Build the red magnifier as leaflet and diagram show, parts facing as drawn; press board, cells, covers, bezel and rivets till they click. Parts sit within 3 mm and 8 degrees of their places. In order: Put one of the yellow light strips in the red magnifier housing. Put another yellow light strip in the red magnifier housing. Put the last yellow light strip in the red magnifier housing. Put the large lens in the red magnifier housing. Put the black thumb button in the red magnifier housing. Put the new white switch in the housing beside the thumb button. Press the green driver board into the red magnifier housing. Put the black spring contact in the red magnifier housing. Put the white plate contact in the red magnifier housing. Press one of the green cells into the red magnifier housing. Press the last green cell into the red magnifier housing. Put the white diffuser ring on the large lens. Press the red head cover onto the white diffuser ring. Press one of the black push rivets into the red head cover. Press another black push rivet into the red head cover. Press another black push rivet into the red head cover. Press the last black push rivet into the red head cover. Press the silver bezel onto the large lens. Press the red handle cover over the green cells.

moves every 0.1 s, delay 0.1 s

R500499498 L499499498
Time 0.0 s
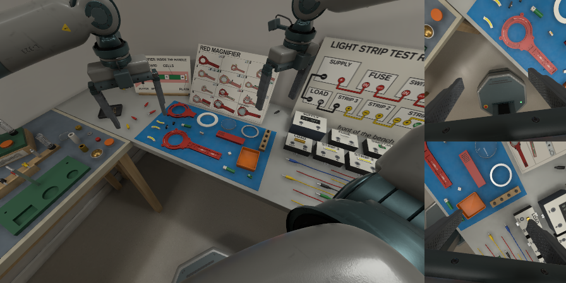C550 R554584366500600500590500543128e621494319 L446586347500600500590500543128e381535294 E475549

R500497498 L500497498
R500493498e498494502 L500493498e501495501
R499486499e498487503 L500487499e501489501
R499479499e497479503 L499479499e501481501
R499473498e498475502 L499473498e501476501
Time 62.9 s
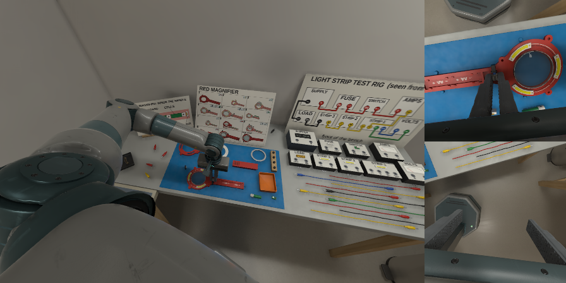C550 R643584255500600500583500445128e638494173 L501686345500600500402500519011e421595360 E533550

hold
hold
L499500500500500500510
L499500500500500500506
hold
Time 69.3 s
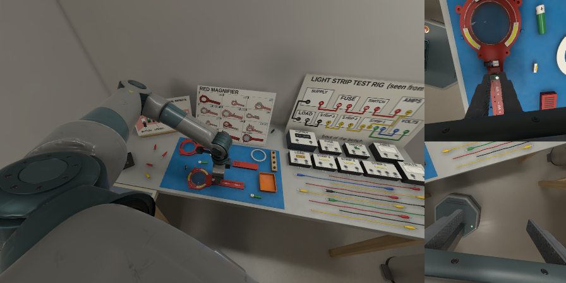C550 R643584255500600500583500445128e638494173 L507682343500600500516500599019e433583368 E533550

hold
hold
hold
L499502499
L499505499
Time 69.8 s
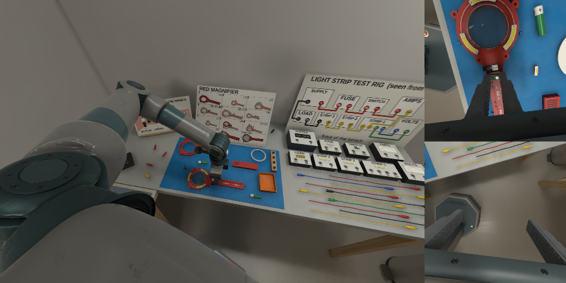C550 R643584255500600500583500445128e638494173 L506683343500600500518500598019e431583368 E533550

L500506499
L500506499
L499505499
L499504499
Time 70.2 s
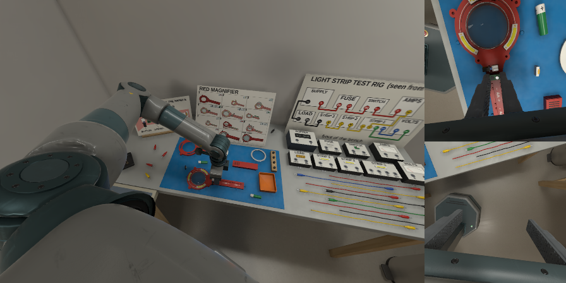C550 R643584255500600500583500445128e638494173 L506685343500600500519500598019e431584368 E533550

L499503500
hold
hold
hold
L499502499
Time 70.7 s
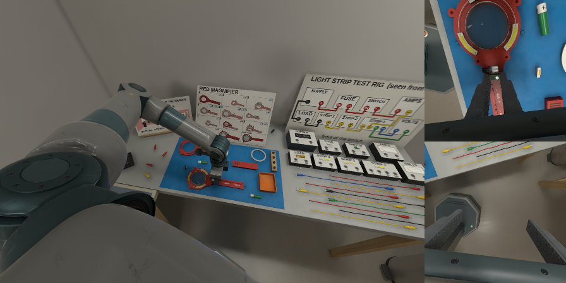C550 R643584255500600500583500445128e638494173 L506687343500600500518500598019e432585368 E533550

L499504499
L499507499
L499509499
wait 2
L499504499
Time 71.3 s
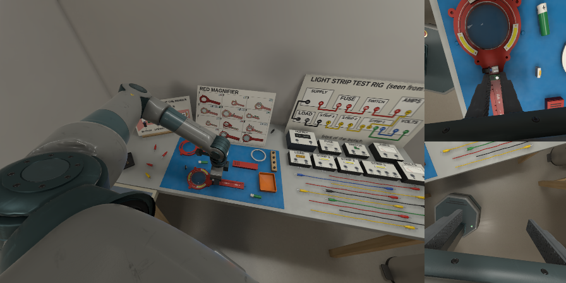C550 R643584255500600500583500445128e638494174 L506687344500600500518500598019e432586368 E533550

L499500499
hold
L499499499
hold
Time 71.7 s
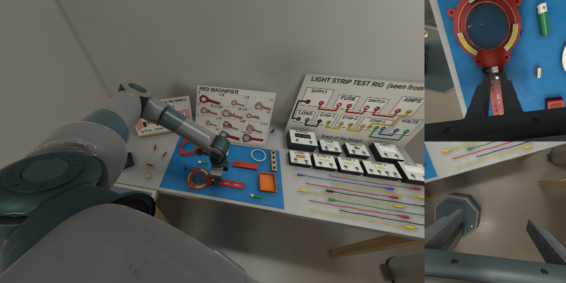C550 R643584255500600500583500445128e638494173 L506687343500600500518501598019e432585367 E533550

hold
hold
hold
L499499499500500500510
